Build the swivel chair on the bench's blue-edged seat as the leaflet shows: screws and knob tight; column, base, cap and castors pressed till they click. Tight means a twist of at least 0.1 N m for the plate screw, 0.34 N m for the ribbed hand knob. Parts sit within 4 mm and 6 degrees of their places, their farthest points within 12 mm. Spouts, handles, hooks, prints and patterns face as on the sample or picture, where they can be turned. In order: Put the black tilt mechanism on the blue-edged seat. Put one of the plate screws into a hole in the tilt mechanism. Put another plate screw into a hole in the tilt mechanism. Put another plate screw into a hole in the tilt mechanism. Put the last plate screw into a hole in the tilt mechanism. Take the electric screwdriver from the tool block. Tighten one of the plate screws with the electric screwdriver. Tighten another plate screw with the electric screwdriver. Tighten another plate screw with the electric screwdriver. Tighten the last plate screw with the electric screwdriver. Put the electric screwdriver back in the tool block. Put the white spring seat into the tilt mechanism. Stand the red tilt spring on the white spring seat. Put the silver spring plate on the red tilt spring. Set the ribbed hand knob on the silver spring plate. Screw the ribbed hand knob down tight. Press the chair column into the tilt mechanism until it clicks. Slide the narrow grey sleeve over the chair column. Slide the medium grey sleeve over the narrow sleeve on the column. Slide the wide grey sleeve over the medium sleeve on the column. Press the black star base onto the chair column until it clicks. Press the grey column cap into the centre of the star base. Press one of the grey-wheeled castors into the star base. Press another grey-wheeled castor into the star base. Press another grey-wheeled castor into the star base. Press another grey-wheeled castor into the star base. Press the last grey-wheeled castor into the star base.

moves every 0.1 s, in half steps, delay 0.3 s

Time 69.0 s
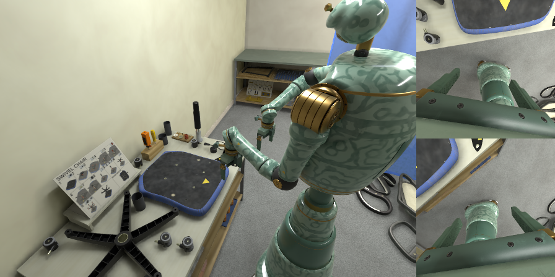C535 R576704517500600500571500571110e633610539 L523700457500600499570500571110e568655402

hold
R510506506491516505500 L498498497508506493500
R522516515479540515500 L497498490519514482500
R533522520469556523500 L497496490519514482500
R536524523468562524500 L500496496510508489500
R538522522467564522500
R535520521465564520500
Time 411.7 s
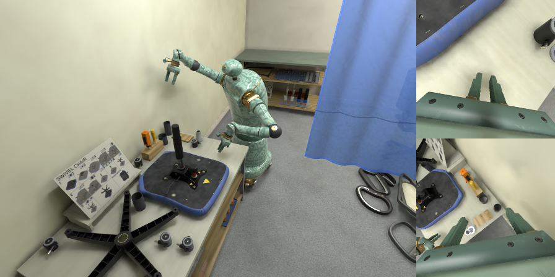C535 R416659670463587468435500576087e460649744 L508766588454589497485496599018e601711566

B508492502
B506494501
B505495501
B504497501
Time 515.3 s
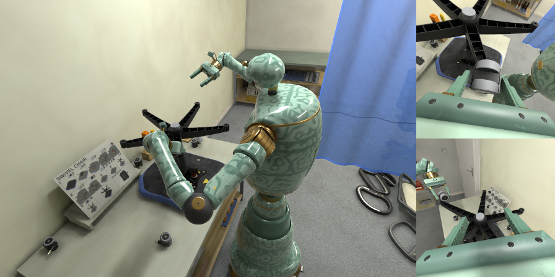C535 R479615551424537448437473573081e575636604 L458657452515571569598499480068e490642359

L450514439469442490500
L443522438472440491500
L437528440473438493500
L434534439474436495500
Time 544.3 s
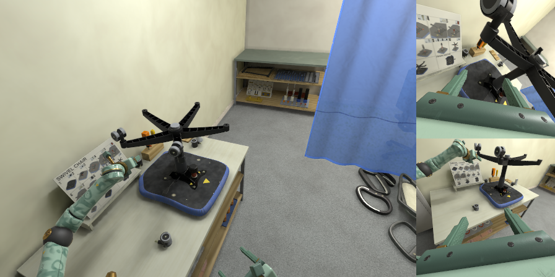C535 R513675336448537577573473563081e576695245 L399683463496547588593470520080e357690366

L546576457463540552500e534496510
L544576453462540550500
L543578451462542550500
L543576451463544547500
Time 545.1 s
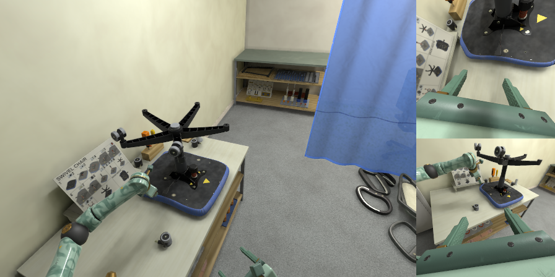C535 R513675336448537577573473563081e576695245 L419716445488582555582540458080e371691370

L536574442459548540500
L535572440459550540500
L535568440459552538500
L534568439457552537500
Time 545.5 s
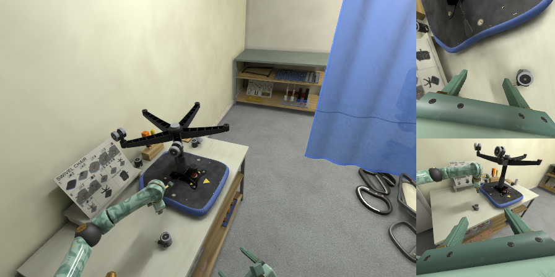C535 R513675336448537577573473563081e576695245 L428733434477590536546543422080e383694372

L529566439456550535500
L527560443458546531500
L516536465474530520500
L505512485
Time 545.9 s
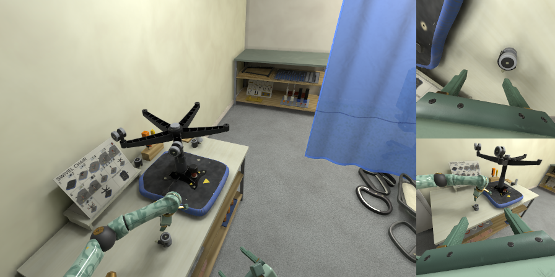C535 R513675336448538577573473563081e576695245 L435748421461590519501521402080e396700370

hold
hold
hold
hold
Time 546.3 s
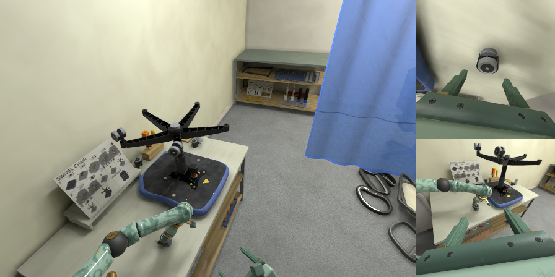C535 R513675336448537577573473563081e576695245 L439757413451586511477500403080e405704368

L501498502
hold
hold
hold
L488536500
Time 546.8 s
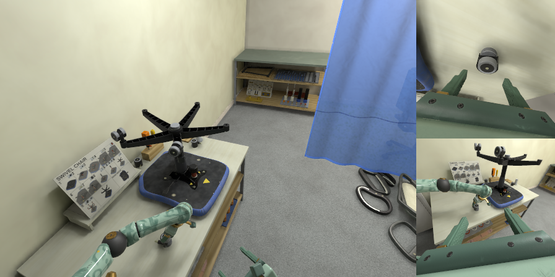C535 R513675336448537577573473563081e576695245 L439757413451586511477500403080e404704368

L479572500
L477578500
L482558501500502500500
L487542501
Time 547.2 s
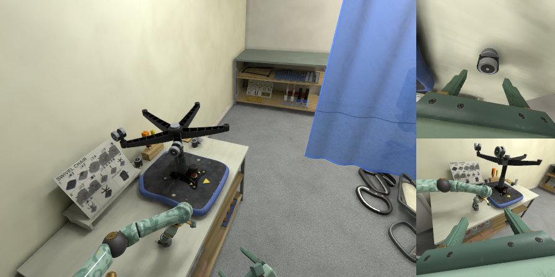C535 R513675336448537577573473563081e576695245 L438759413451587512477500403080e404706368

L489530502
L496514500
L499504498
hold
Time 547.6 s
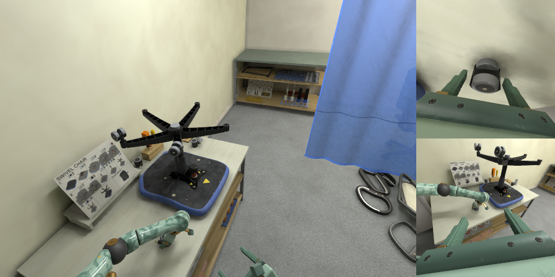C535 R513675336448537577573473563081e576695245 L434773413451586511477500403080e403713366

L499498498500500500460
L500498500500500500460
L500498500500500500460
L500498500500500500490
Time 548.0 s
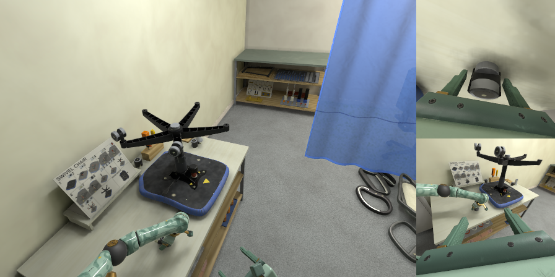C535 R513675336448537577573473563081e576695245 L434775414451586512477500403080e403714365

L499490498500500500490
L499474498500500500490
L500454500
L498434501
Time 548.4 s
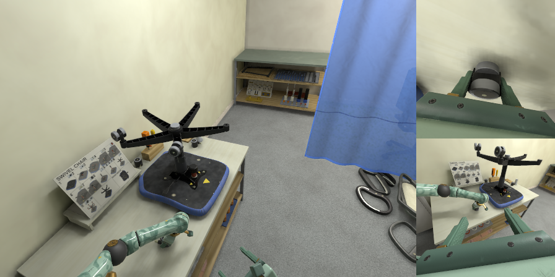C535 R513675336448537577573473563081e576695245 L434775414451586511477500403057e403714365

L500438500
L499466498
hold
hold
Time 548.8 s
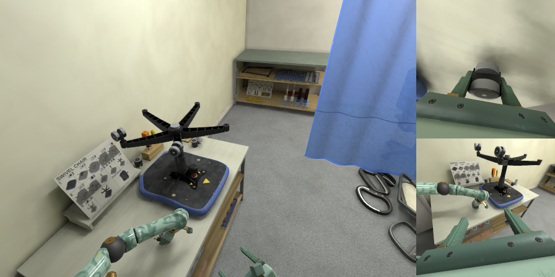C535 R513675336448537577573473563081e576695245 L434766414451587512477500403057e400710367

hold
R475462524498494492500 L484480528522494506500
R449426548495488484500 L467464559544488511500
R431410561492488479500 L457460574552484514500
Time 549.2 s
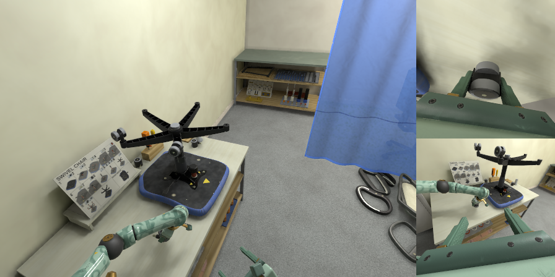C535 R513675337448537577573473563081e576695245 L433763414451586511477500403057e400708368

R433410556491492480500 L458458571554486513500
R433408548491494480500 L461452572557490511500
R436416545491496480500 L459452573556492509500
R457448530495498487500 L461454572557494506500
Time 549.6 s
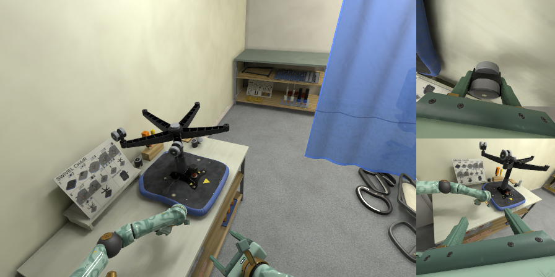C535 R505664345447545572566469568081e573688269 L428757424444578527483522404057e398707369

R484480509 L464456565553498504500
L479468540534500503500
hold
hold
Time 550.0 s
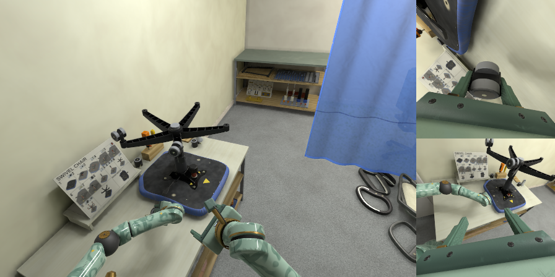C535 R492648354451557566559465573081e562667288 L419748439436558551487558419057e396705369

hold
hold
hold
R499498498 L499500498
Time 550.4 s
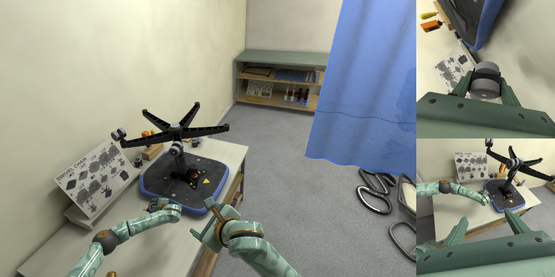C535 R492647354451556567559465573081e562667288 L416744444436548559486569429057e394704370

hold
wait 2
B499497502
B497489508
B495478516
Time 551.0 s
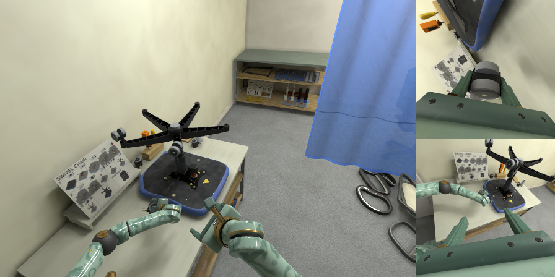C535 R493647354451556567559465573081e562667288 L416744444436548559486569429057e394704370

B492467524
B490457530
B489451535
L501496497 B488446539
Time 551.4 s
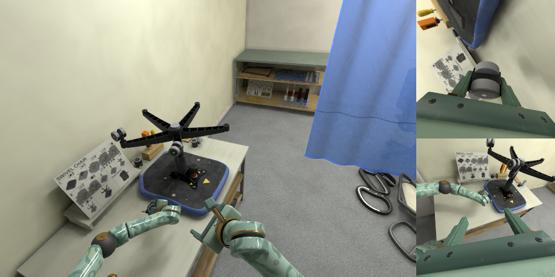C535 R493647353450556566557465574081e564667288 L415745441434549558488569428057e395704366

B487445539
B488446538
B489450536
B490457531
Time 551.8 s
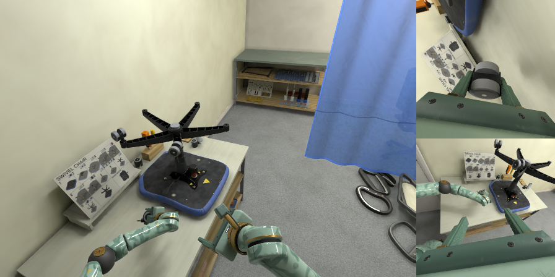C535 R499647347443556560550465579081e575667290 L412744427429548551495569428057e399704350

B492466524
B494476517
B497489509
hold
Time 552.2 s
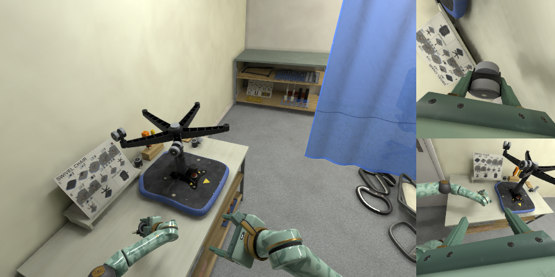C535 R505647342437556554541465584081e587667293 L410744412424548543503569427057e405704334

B501500500
hold
B502498501
B502497502
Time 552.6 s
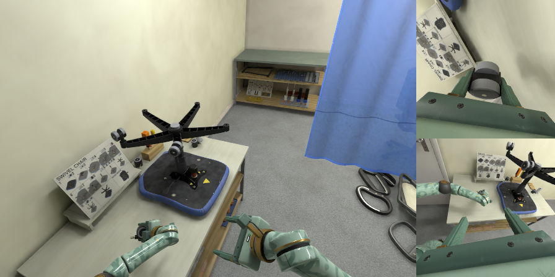C535 R506647340436556552538465585081e590667294 L409744407422548540505569428057e407704330

B502497503
B503497503
B504496503
B504496504
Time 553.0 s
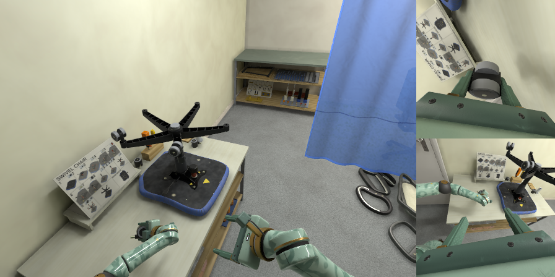C535 R507647341435556552538465586081e591667295 L410744408422548540505569428057e408704330

B504495504
B504495505
B505494505
B506494506
